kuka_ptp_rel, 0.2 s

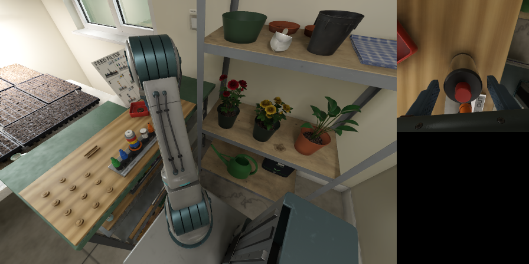R joints 39 26 5 94 -3 60 -141, 488 -297 954, -1 0 -100, -95 -32 0, 72. Torso joints 449. Base. Camera -33 85 1458, 37 -55 -75, -83 -56 0

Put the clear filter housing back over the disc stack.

PTP_REL {A1 -0.07, A2 1.47, A3 -0.01, A4 1.50, A5 -0.25, A6 -2.97, A7 0.26}
